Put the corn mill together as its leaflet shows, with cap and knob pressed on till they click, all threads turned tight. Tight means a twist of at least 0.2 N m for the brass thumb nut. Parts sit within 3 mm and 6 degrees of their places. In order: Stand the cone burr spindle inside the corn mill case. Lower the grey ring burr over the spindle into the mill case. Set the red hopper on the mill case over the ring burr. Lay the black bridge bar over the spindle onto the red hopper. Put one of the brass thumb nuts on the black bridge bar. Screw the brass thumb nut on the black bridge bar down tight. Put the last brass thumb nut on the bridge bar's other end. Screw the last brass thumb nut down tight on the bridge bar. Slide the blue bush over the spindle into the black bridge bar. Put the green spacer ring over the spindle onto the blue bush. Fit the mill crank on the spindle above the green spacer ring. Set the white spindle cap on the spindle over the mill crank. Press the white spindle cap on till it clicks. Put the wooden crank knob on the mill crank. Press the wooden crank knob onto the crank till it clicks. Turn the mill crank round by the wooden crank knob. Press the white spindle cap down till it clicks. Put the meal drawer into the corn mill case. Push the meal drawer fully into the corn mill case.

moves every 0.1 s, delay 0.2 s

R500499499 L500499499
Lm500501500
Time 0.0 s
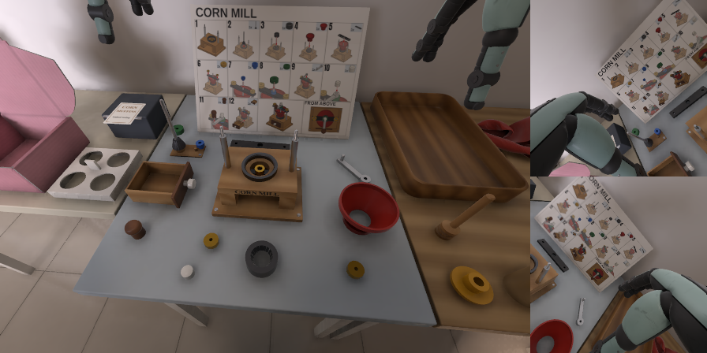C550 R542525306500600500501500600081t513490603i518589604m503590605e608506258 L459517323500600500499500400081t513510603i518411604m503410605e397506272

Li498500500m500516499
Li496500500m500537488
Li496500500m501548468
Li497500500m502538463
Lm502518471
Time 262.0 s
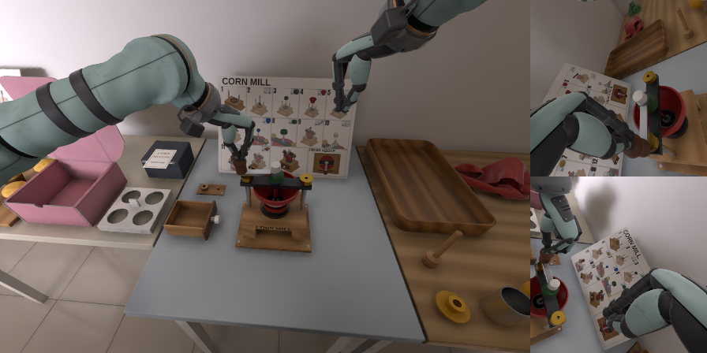C543 R528539335500600500459500591000t512534604i519539604m505542605e593494265 L484568340500600500417500444000t512465604i520460605m505460604e402544295

L500513501500501501500
hold
hold
L499514502
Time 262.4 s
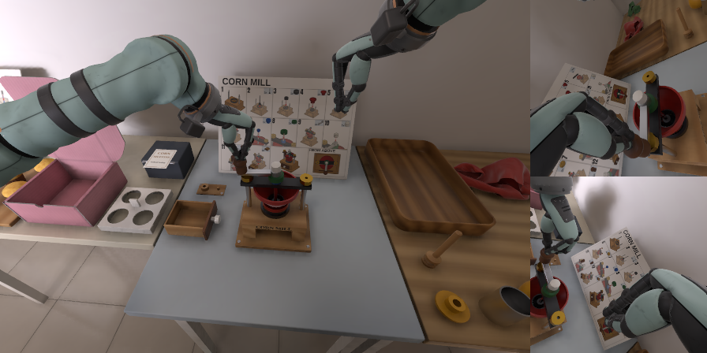C543 R528539335500600500459500591000t512534604i520539605m505541605e593494265 L485568340500600500417500445000t512465604i520460605m505460604e403544295

L499515502499499500500
L499516502
L499517502
hold
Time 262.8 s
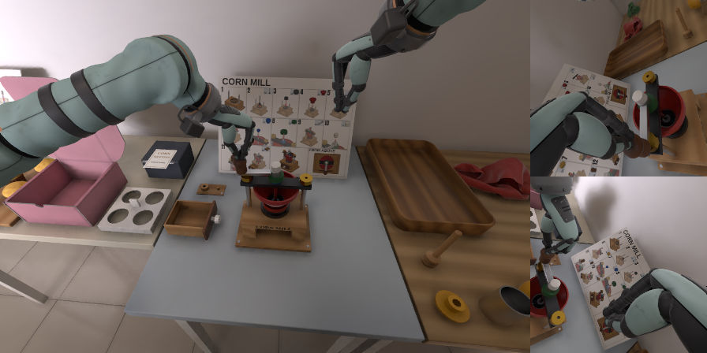C543 R528539335500600500459500591000t512534604i520539605m505541605e593494266 L484568340501600500417501444000t512465604i520460605m505460604e403544295

hold
L499517503
L499518503500500502500
hold
L499519503
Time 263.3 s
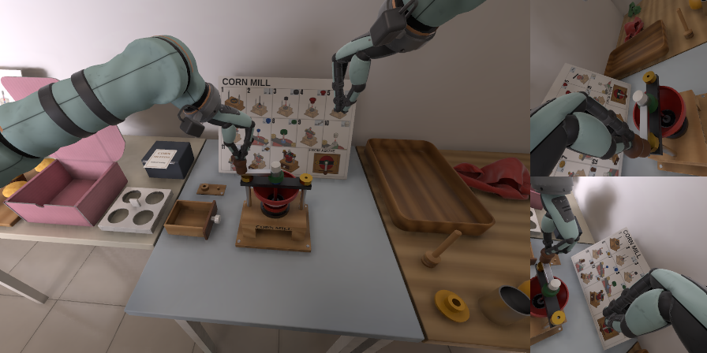C543 R528539335500600500459500591000t512534604i520539605m505541605e593494266 L484568341500600500417500444000t512465604i520460605m505460604e403544296

hold
hold
L499507504
L499497504499499501500
L499493503
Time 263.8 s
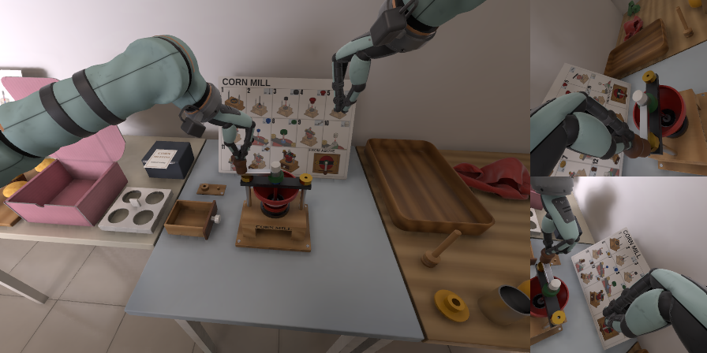C543 R528539335500600500459500591000t512534604i520540605m505541605e593494266 L484567341499600500417499444000t512465604i520460605m505460604e403544296

L499490499500500500500
hold
L499495496
L500498498
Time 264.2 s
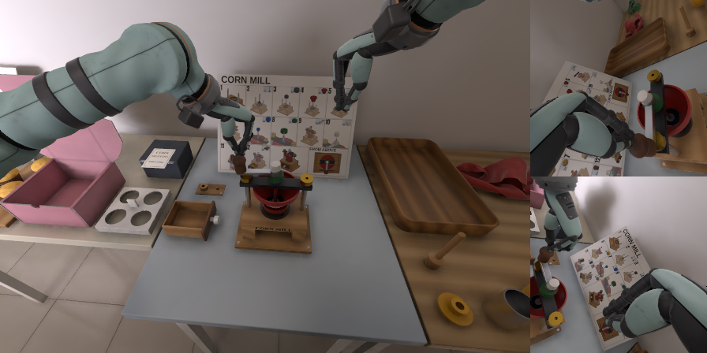C543 R528539334500600500459500591000t512534604i520540605m505541605e593493263 L484565340499600499417498444000t513464604i520460605m505460604e403541293

hold
L500500501
Lt501491497i499503499m499503499
L499499499t500497499i499500500m499500500
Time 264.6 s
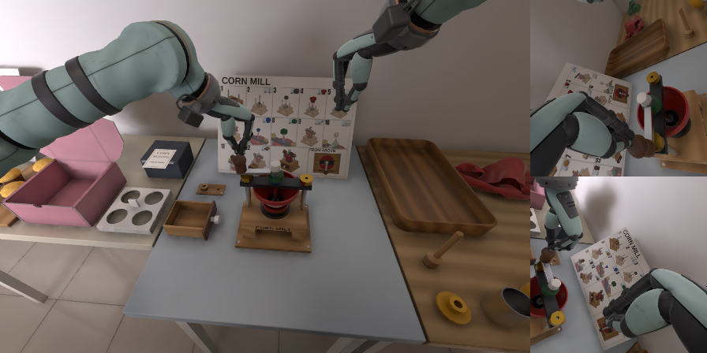C543 R528539334500600500459500591000t512534604i520540605m505541605e593493263 L484565340499600499417498444000t513464604i520460605m505460604e403541294

L499499499t501498499i500501500
Ri500500499 Lt501498499i500501500
hold
hold
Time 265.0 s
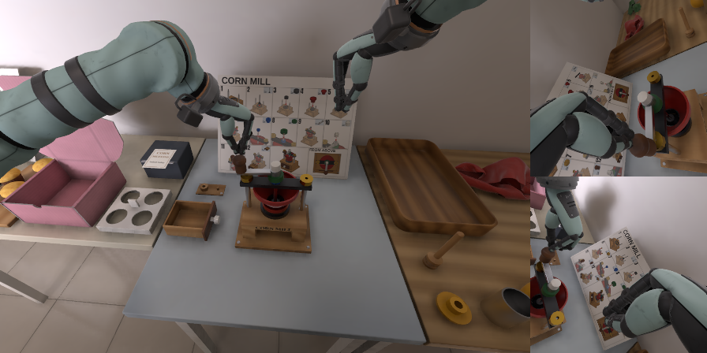C543 R528539334500600500459500591000t512534604i520540605m505541605e593493263 L484565340499600499417499444000t513465604i520459605m504459605e403541294

Lt501499499i500499500m500498500
Lt500508500i501491501m501489501
Lt500518501i501481501m501479502
Lt500521501i500479500m501478500
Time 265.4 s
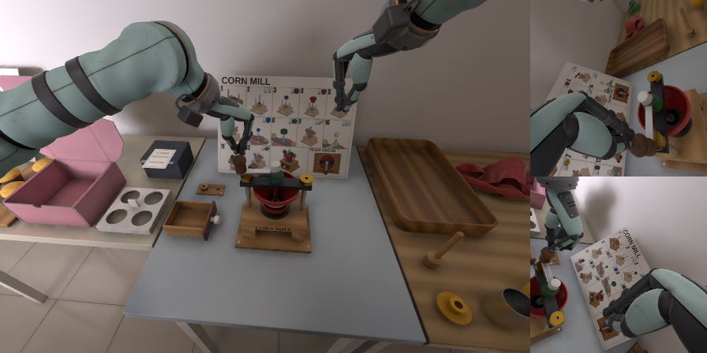C543 R528539334500600500459500591000t512534604i519539604m505541605e593493263 L484565340499600499417499444000t513466604i521457606m504456605e403541294

hold
Li499491499m500493499
L500500499
L500503499i499498500
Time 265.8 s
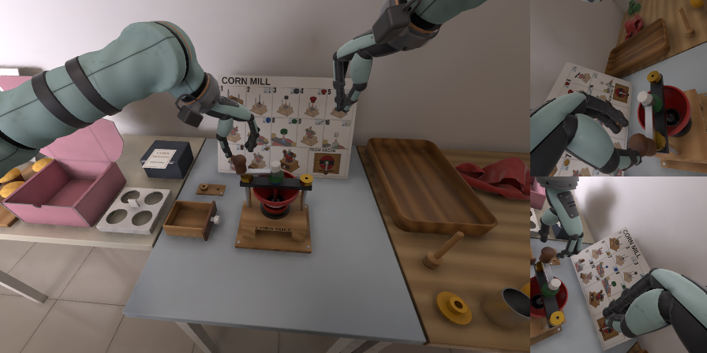C543 R528539334500600500459500591000t512534604i519539604m505541605e593493263 L484565340499600499417499444037t513485605i521437606m505435605e403541294

Ri501502500 L500506499
L500509500
Rt500504498 L501513500501500499500
L501515500
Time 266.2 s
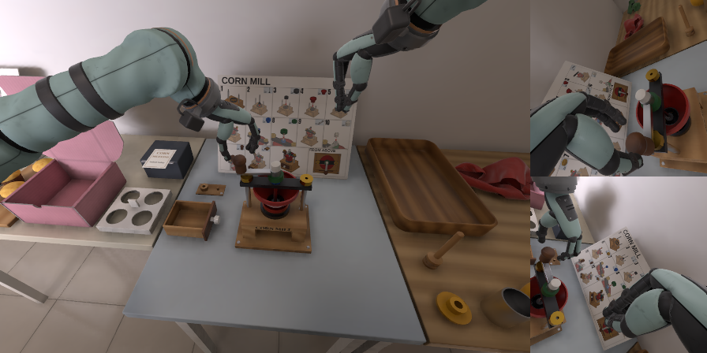C543 R528539334500600500459500591000t512534604i520539604m505541605e593493263 L484568341499600499417499444039t513487605i520435606m505435605e403543294

L500512500
Rt500504499 L500509500
L501505499
hold
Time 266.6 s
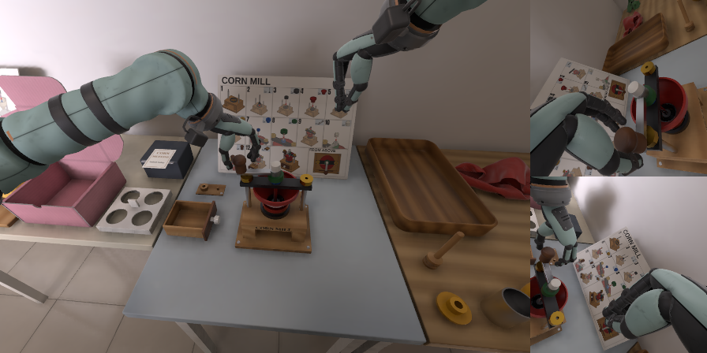C543 R528539334500600500459500591000t512534603i520539604m505541605e593493263 L484574341500600500417500444040t513487605i520435606m505435605e402547294

Rt500504499
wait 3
L500498498
hold
Ri500501500
hold
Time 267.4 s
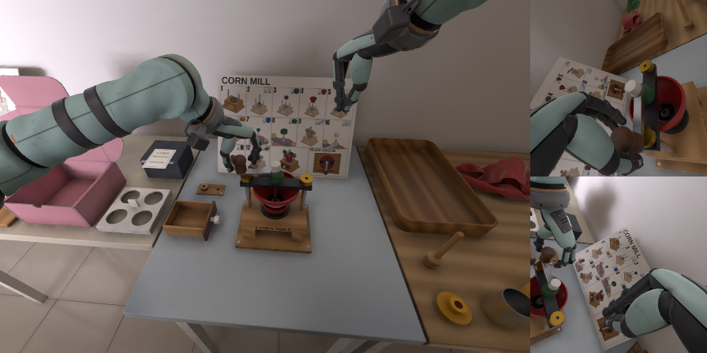C543 R528539334500600500459500591000t511534604i520539604m505541605e593493263 L484574341500600500417500444040t513487605i520435606m505435605e402547294

hold
Lt500494500i500505500m500505500
hold
Li500505500m500505500
Lt500495500i500506500m500505500
Lt500495500i500506500m500505500
Lt500495500i500506500m500505500
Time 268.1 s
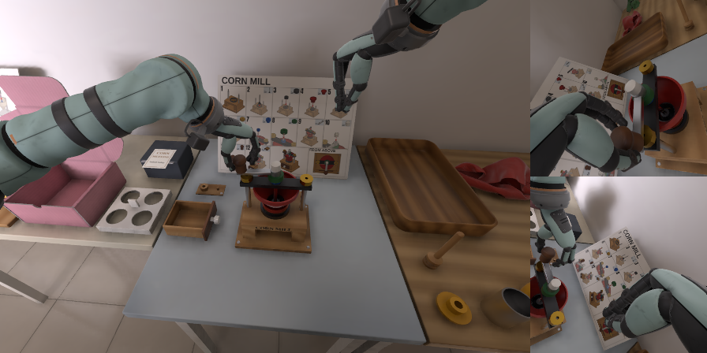C543 R528539334500600500459500591000t511534604i519539604m505541605e593493263 L484574341500600500417500444030t513482605i520440606m505440605e402547294

Lt500495500i500506500m500505500
Lt500500499i500506500m500505500
Li500501500m500505500
Rm500499499 Lm500505500
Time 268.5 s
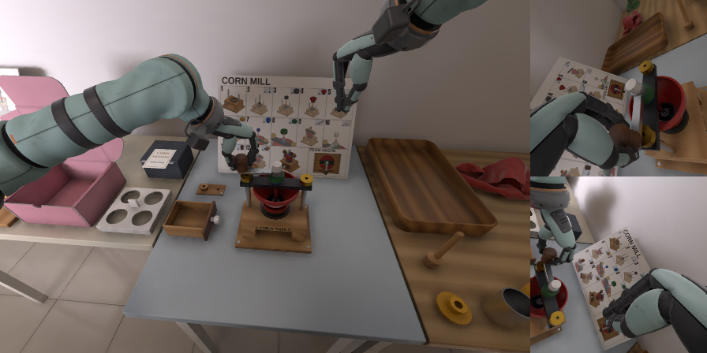C543 R528539334500600500459500591000t511534604i519539604m505541605e593493263 L484574341500600500417500444020t512478605i520446606m505446605e402547294

Lt500499500m500505500
Lt500498500i500504499m500501499
Rt500503498 Lt501493499i500506499m500501499
hold
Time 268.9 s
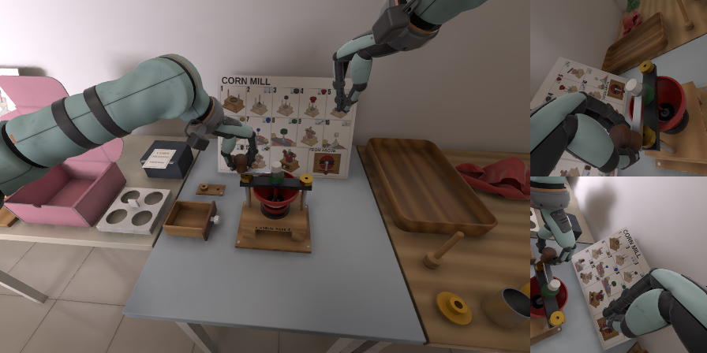C543 R528539334500600500459500591000t511534604i519539604m506541605e593493263 L484574341500600500417500444019t512480604i520446606m505451606e402547294

L499498497500496500500t501492498i499504499m500502499
L498496494501490499500t501491498i499505498
L499496489501485499500m500503499
L499497484500484500500t501491498i499507498
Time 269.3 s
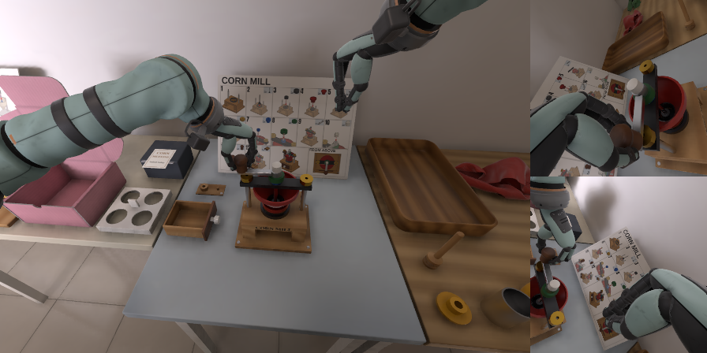C543 R528539334500600500459500591000t511533603i519539604m506541605e593493263 L484574340500600500420500440017t513479604i521448606m505451605e401546293

L501498481500484500500t501490498
L504499478500484500500t501489497m500503498
L507498476500484500500t501488497i498508497
L511498476499484500500
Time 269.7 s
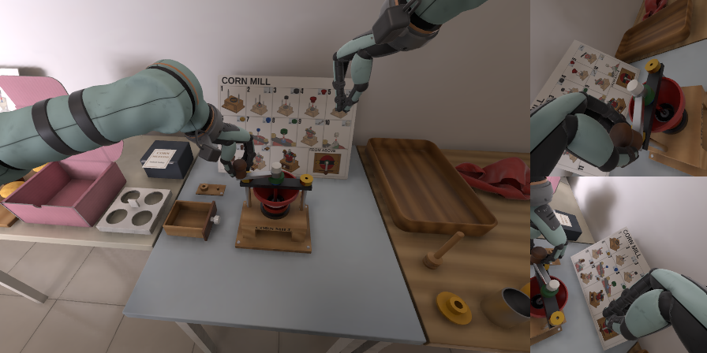C543 R528539334500600500459500591000t511533603i519538604m506541604e593493263 L484574334501600501437501422016t513478604i521448606m505451605e400541292

L515498478499484500500t499489497i498509497
L518498479500484500500t498489497
L520498482500484500500i499510497m500503499
Rt500504499 L521498486500484500500
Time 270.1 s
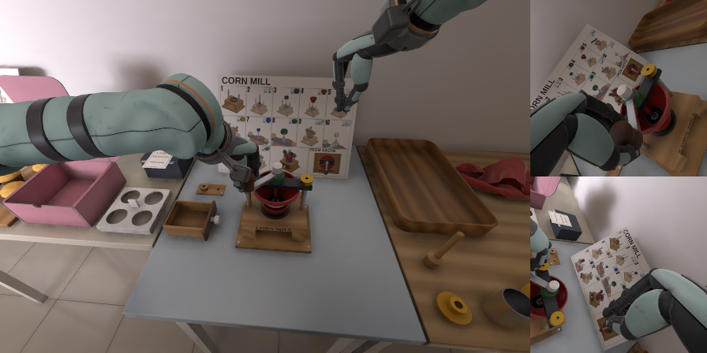C543 R528539334500600500459500591000t511533603i519538604m506541604e593493263 L489573324500600500458500409014t513477604i520447606m505453603e407533294

L520498490500483500500t501496499i500503499
L519499493500483500500t501497500i500501500m500501500
L515499495500487499500m500501500
Lt500498500i500502500m500502500
